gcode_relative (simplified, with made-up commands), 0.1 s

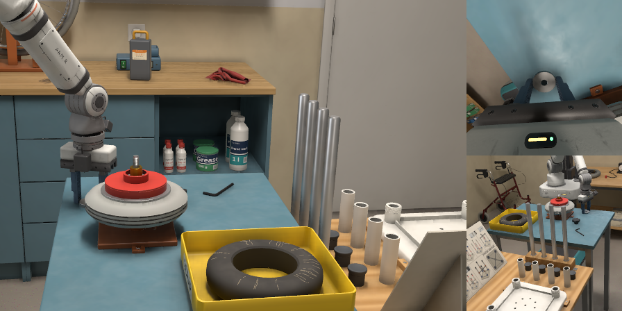R 451 390 15, 0 1 -100, 94 -34 0, 47. Base. Camera 511 -932 534, 18 94 -30, 98 -18 4

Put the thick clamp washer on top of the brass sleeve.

G91 G1 X0.1 Y0.0 Z5.3 A0.0 B0.0 C0.0 S36.3
